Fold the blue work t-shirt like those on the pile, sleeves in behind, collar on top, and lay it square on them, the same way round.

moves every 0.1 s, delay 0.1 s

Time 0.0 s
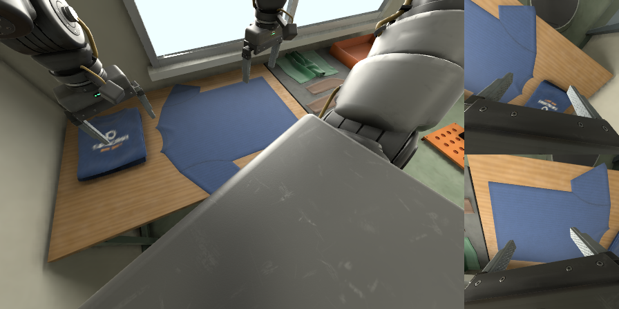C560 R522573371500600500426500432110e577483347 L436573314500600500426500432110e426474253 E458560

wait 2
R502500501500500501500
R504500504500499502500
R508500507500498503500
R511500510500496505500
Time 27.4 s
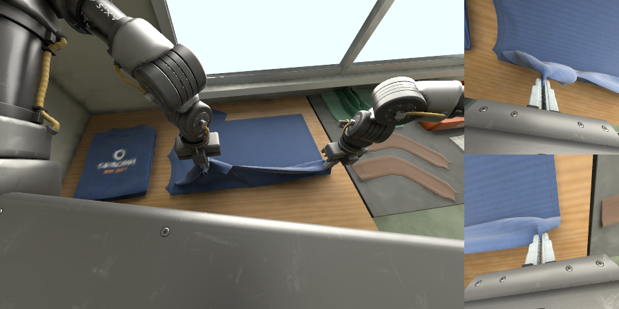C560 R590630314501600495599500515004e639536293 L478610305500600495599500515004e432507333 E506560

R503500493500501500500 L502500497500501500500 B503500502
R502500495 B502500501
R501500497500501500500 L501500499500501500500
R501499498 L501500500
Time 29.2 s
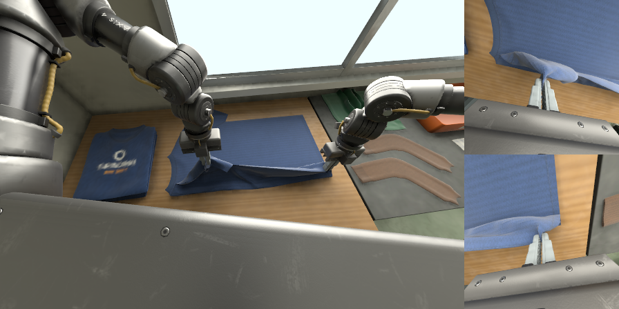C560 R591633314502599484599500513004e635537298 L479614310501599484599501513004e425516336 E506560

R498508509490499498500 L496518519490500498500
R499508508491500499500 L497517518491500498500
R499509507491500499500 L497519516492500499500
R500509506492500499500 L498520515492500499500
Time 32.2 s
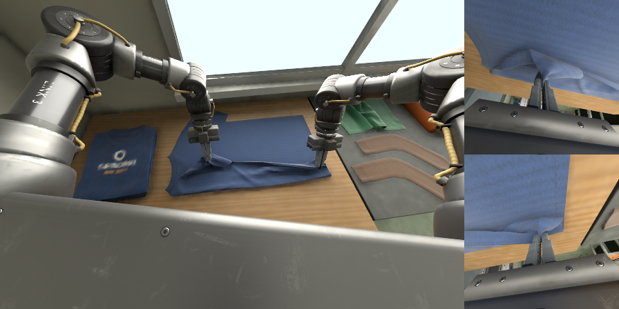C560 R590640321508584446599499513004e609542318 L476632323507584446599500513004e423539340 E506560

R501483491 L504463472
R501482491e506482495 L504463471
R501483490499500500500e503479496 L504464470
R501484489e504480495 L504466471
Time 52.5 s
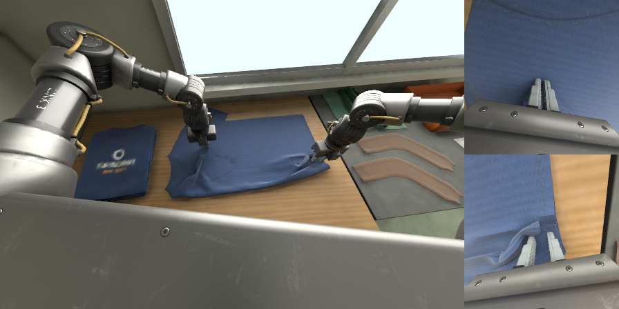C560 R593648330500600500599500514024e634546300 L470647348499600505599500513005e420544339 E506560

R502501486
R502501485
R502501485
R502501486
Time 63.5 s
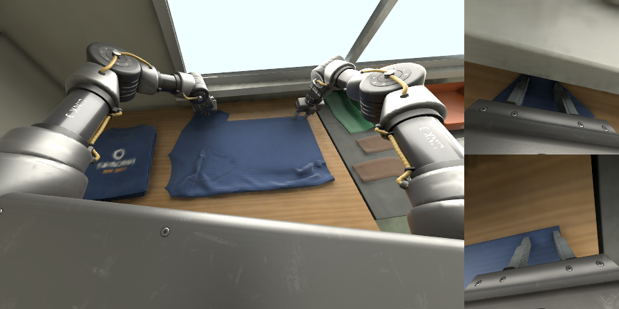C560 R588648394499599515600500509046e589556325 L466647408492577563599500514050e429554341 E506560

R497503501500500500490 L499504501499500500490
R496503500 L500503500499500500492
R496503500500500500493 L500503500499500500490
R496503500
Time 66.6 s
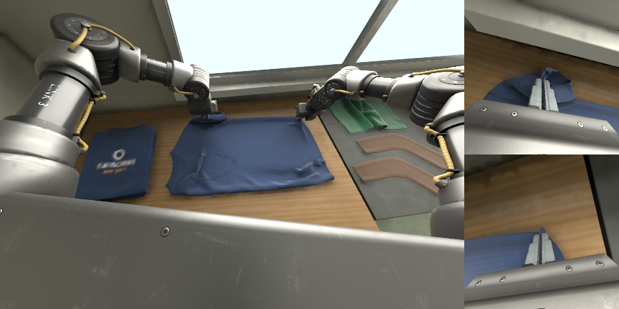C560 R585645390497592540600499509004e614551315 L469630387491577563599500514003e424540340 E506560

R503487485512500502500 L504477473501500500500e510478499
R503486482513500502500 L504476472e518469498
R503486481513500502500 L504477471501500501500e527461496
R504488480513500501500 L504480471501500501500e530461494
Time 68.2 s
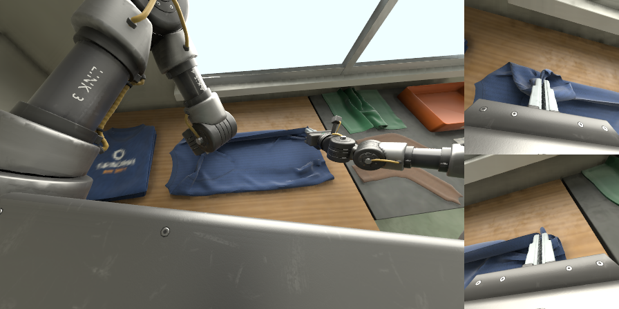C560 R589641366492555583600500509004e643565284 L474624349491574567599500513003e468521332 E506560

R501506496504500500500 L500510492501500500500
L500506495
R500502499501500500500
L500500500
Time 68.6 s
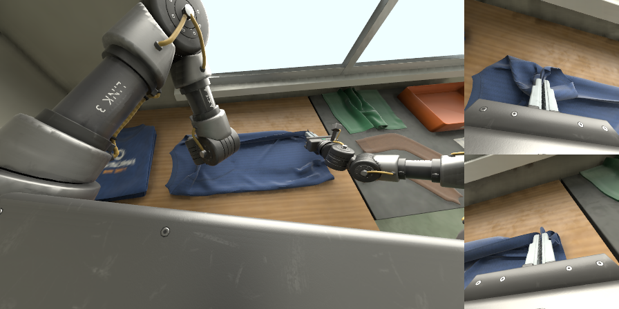C560 R589643364492550586600500509004e644570282 L474628346491573568599500513003e475527331 E506560

hold
hold
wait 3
L500502498499500500500
L500505495
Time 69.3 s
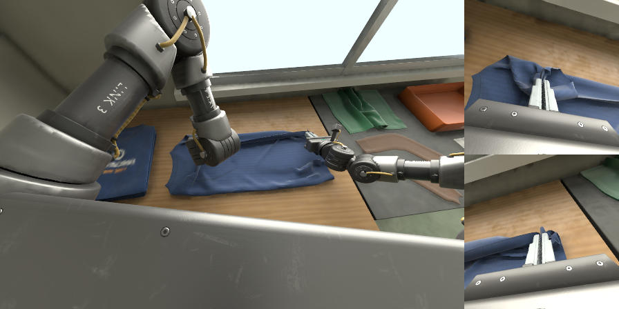C560 R589643364492550586600500509004e643570282 L474628346491573568599500513003e475527331 E506560

L501509491498500500500
L501512488498500500500
L502515485497500499500
L502517482497500499500
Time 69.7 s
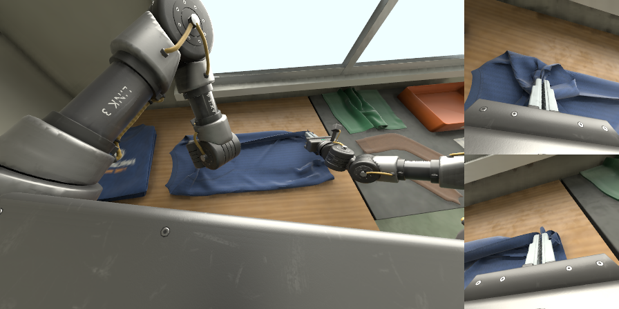C560 R589643364492550586600500509004e643570282 L475631343491574566599500513003e476530331 E506560

L502518481496500499500
L501518482496500500500
L501516484497500500500
L501514485497500500500
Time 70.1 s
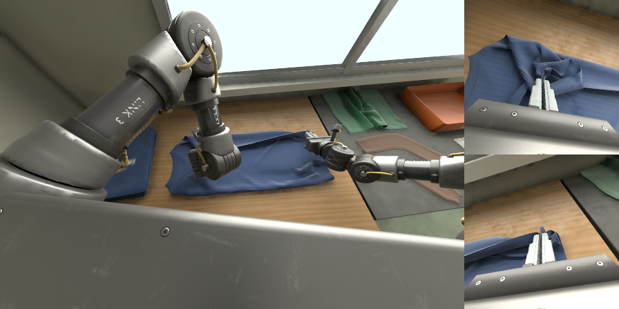C560 R589643364492550586600500509004e643570282 L475638336492578563599500513003e480537330 E506560

L501510488
L500508492e506506496
Re500499501 L500504496499500500500
hold
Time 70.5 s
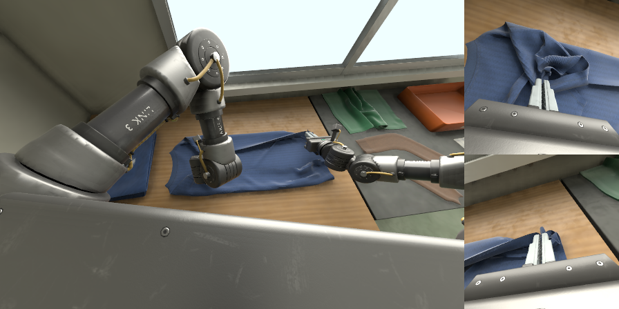C560 R589643364492550586600500509004e644570282 L476642331492579560599500513003e483541328 E506560

hold
hold
L500500500
R500499500
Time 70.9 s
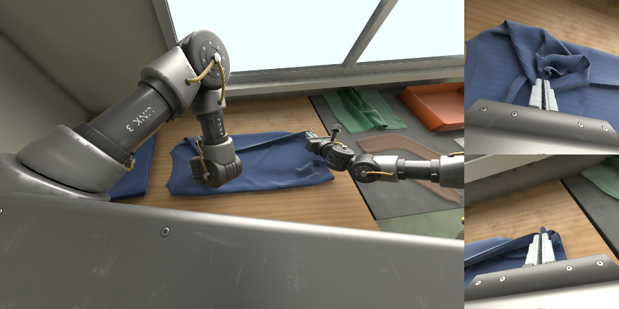C560 R589643364492550586600500509004e643570282 L476643331492580560599500513003e483542328 E506560

hold
hold
hold
R500500499 L500500499
R501500497 L500500497499500500500
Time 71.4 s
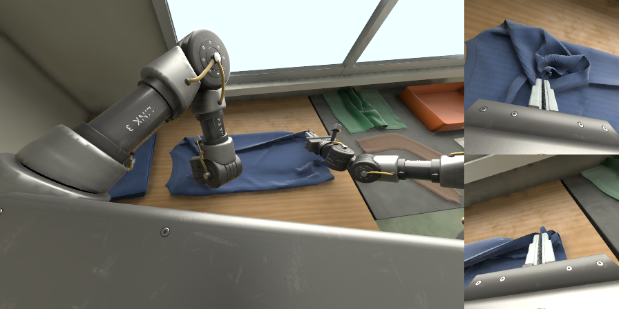C560 R589643364492550586600500509004e643570282 L476643331492580560599500513003e483542328 E506560

R501500495 L500500495497500499500
R502500493 L500500493496500499500
R502500492 L500501492495500499500
R503500491e505504489 L500501490494500500500
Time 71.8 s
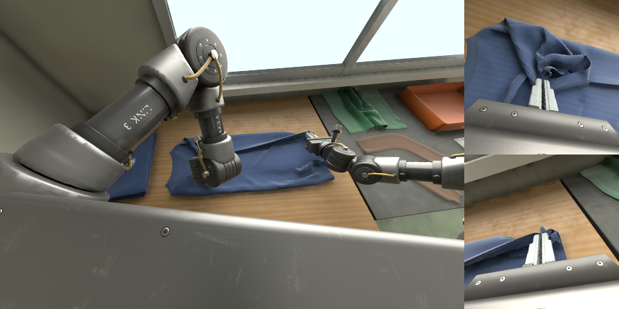C560 R590643363492550586600500509004e644570281 L476643329493581558599500513003e482541329 E506560

R503500490e505505488 L501501490494500499500
R503500490e505505488 L501501490494500499500
R502500491 L500501491494500499500
R502500492 L500501492494500499500
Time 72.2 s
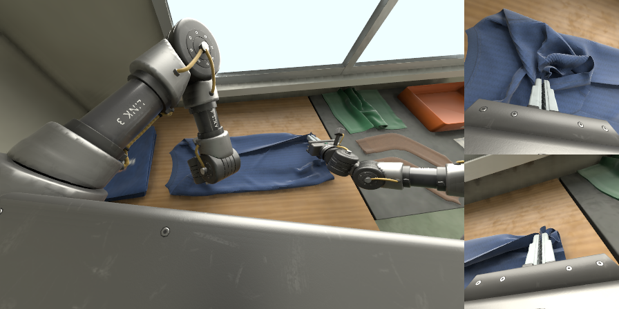C560 R591643359492550586600500509004e646571277 L476643326493586551599500513003e478539331 E506560

R501500494 L500500494
R501500496 L500500495497500500500
hold
hold
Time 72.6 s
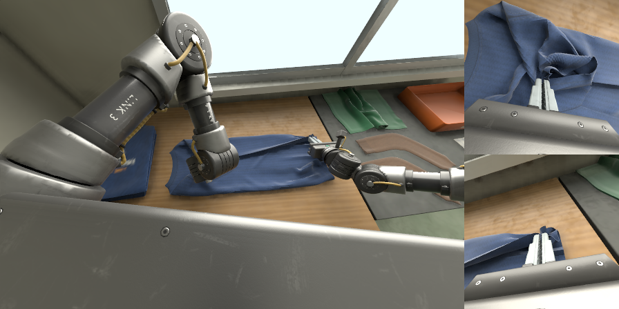C560 R591643357492550586600500509004e647572275 L476643323494588546599500513003e474538333 E506560

hold
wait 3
R500498502
R499495504499500500500
R499490508
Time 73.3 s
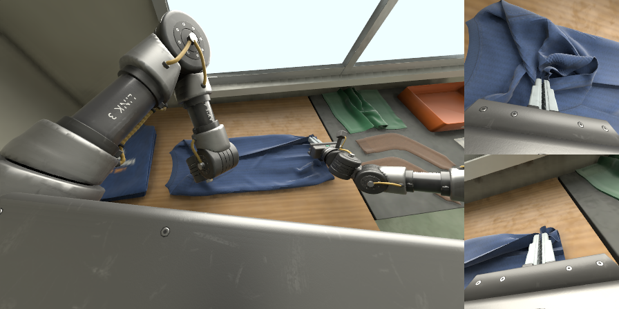C560 R591643357492550586600500509004e647572275 L476643323494589546599500513003e473538333 E506560

R498486512498500499500
R498483516497500499500
R497481519496500500500
R497483519496500500500
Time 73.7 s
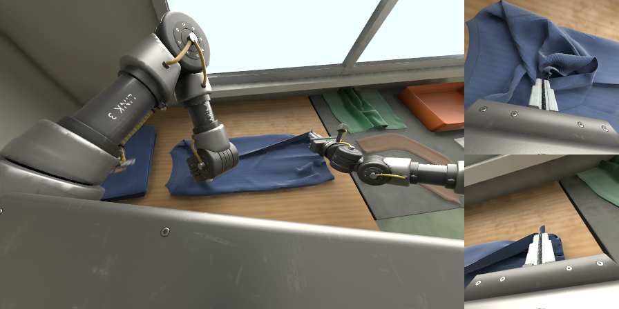C560 R591638361492552585600500509004e647567277 L476643323494589546599500513003e473538333 E506560

R497484520496500500500
R498487519496500499500
R499490519495500499500
R498496518495500499500
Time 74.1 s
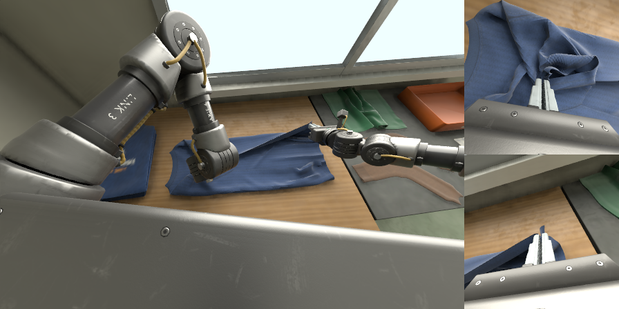C560 R590632368492556583600500510004e646561282 L476643323494589546599500513004e473538333 E506560

R497500519494500500500
R497503519494501500500
R497503520493501499500e486490522
R497506520492500499500e483490524
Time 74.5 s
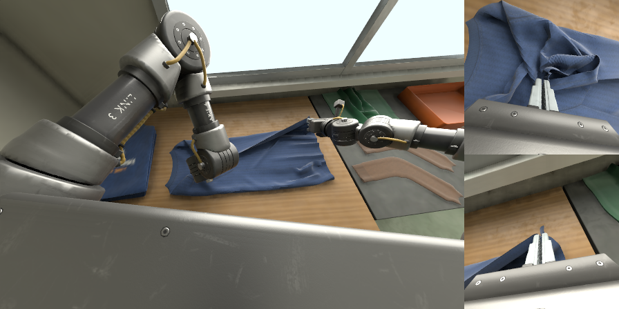C560 R589632376492562578600500510004e642557288 L476643323494589546599500513004e473538333 E506560

R497506521491500499500
R497507520491500499500
R497506519492500499500 L500500500
R498506516493500499500
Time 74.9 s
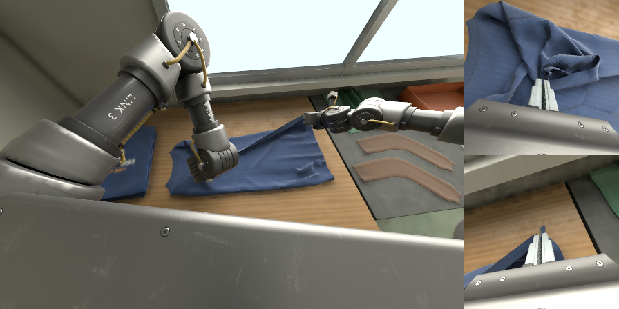C560 R587634383493570571600500510004e635554297 L476643323494589546599500513004e473538333 E506560

R498505514494501499500
R499503510496501499500
R499502507497500499500
R500501503
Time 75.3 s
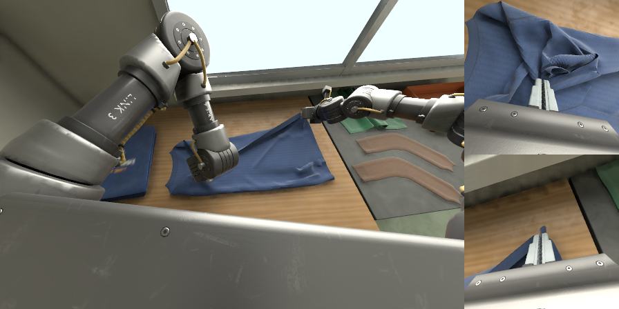C560 R586636389494576565600500509004e630554303 L476643323494589546599500513003e473538333 E506560

hold
hold
hold
R500499499502501500500
R501497497504501500500
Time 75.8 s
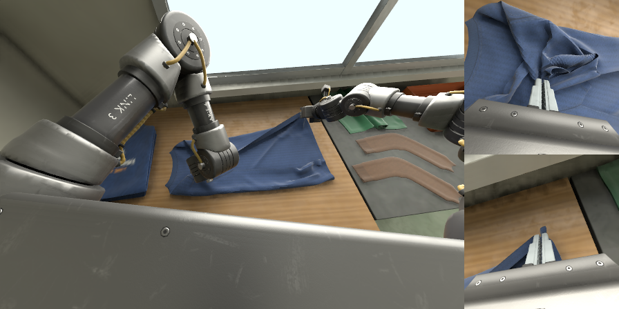C560 R586637390494577564600500510004e629553304 L476643323494589546599500513003e473538333 E506560

R502495493507500501500
R503492491510500501500
R502491488513500501500
R502491487515500501500
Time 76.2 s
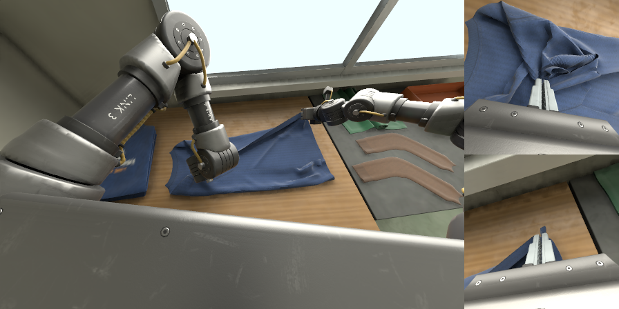C560 R587635388493572570600500509004e632555300 L476643323494589546599500513003e473538333 E506560

R502491485516500501500
R503492485516500501500
R503493485515500502500
R503495486515500502500
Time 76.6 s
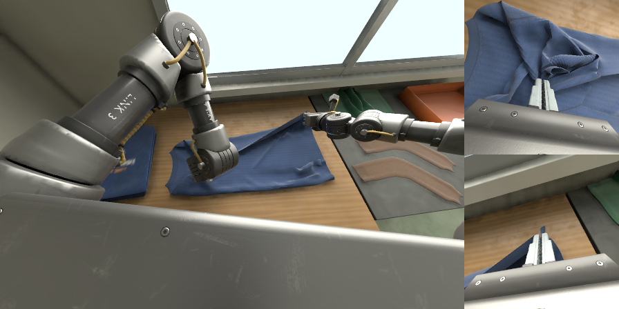C560 R587631383492557582600500510004e639559292 L476643323494589546599500513003e473538333 E506560

R502497486514500501500
R503500486514500501500e502522488
R503501486514500501500
R503503485515500501500
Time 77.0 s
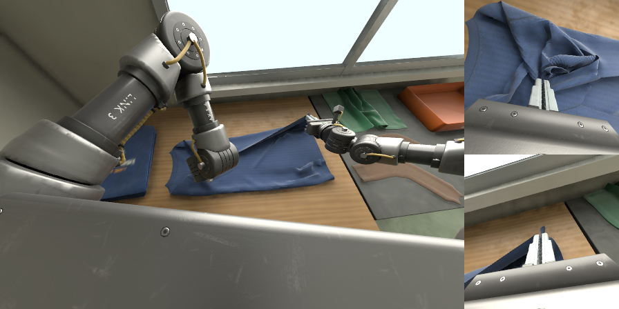C560 R588630378491541591600500510004e642567286 L476643323494589546599500513003e473538333 E506560

R503503485515501501500
R503503485514501501500
R502502487512500501500
R502502488511500501500
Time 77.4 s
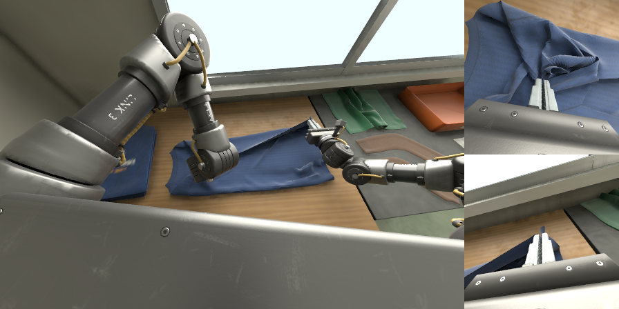C560 R589632372491524597600500509004e641577282 L476644323494589546599500513003e473538333 E506560

R502501491509500501500
R501501493506501501500
R501501497
hold
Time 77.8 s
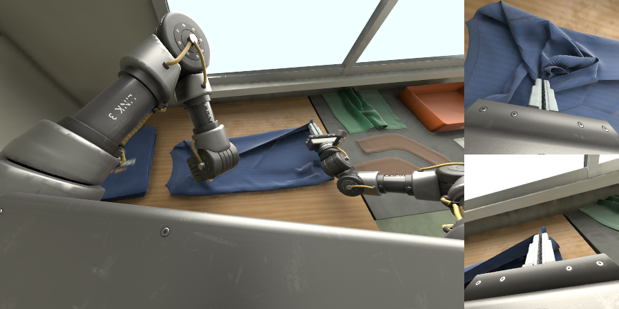C560 R590632368491513599600500510004e639583280 L476644323494589546599500513003e473538333 E506560

R500500500501500500500
hold
hold
hold
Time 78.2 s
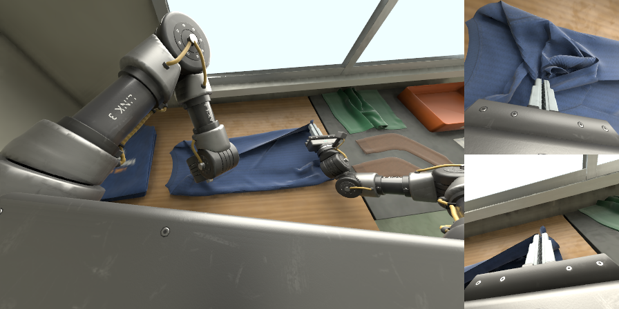C560 R590633368491512599600500509004e639585279 L476644323494589546599500513003e473538333 E506560

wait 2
R500501499
R500502496499500500500
R501505493498500500500
R502506490497500500500 L500501499
R502507489
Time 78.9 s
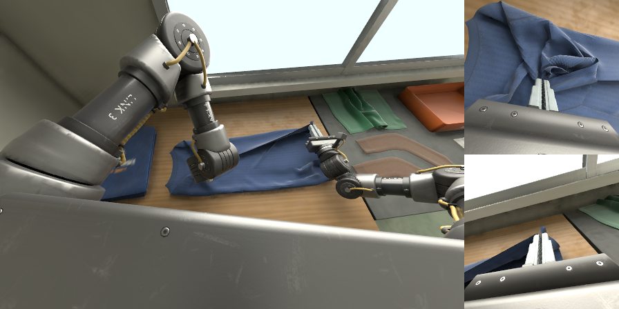C560 R590633367491513599600500509004e639585279 L476644323494589546599500513003e473538333 E506560

R502507488498500499500
R501506488498500499500
R501504489498500500506e502499498 L499501500500500500506
R501502491 L500501499
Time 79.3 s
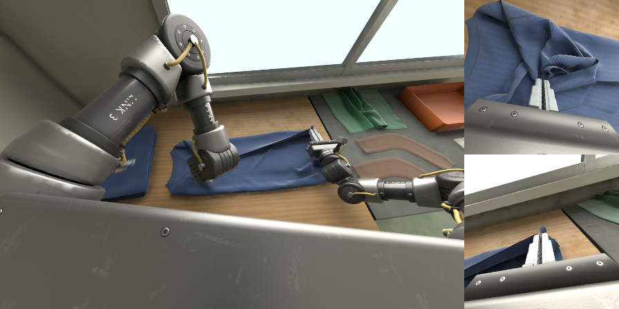C560 R591636362491516598600500509004e640585276 L476644323494589546599500513003e474539333 E506560

R501501493500500500524 L500502498499500500521
R501500495 L501501497498500500500
R500500495500500500516e502503493 L500501495497500499517
R500499494 L500501494496500499500
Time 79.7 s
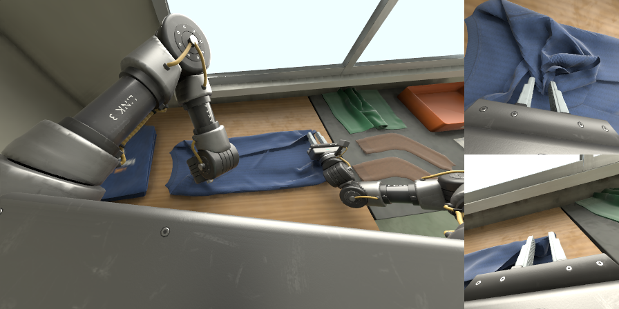C560 R591637359491517598600500509028e641585276 L476644322494589545599500513028e473539333 E506560

R500499493 L500501493496500499500
R501498491498500500500 L501499491495500500500
R502496490496500500503 L502497489494500499500
R502493487493500499500 L502493486492500499500
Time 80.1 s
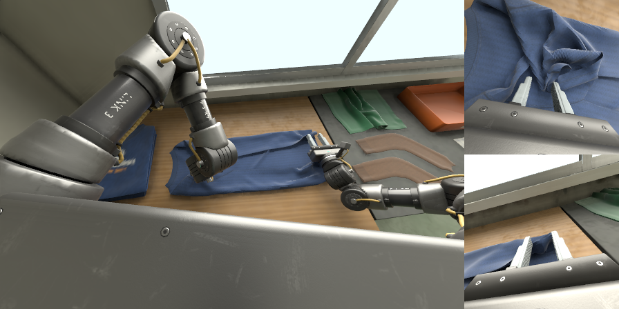C560 R591636357491518598600500509040e642585273 L477645320495592540599500513040e470539334 E506560

R502490485491500499500 L502491484490500499500
R501488484489500499500 L502489483489500499500
R502487484488500499500 L502488482489500498504
R501488485487500499500 L502489483490500498500
